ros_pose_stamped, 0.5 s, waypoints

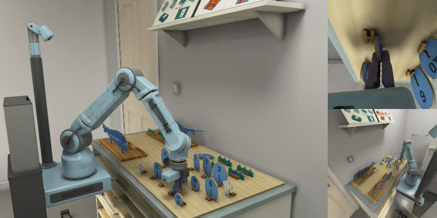R 361 -420 843, 0 -2 -100, 97 24 0, 4. Base. Camera -175 -1259 1362, 48 85 -19, 87 -50 -2
pose: {position: {x: 0.3608, y: -0.4203, z: 0.8425}, orientation: {x: 0.617, y: 0.787, z: -0.006, w: 0.005}}
gripper: {position: 0.0040}
base: {forward: 0.0000, left: 0.0000, turn_left: 0.000}

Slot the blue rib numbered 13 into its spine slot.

pose: {position: {x: 0.3618, y: -0.4066, z: 0.9026}, orientation: {x: 0.591, y: 0.807, z: -0.006, w: 0.005}}
gripper: {position: 0.0000}
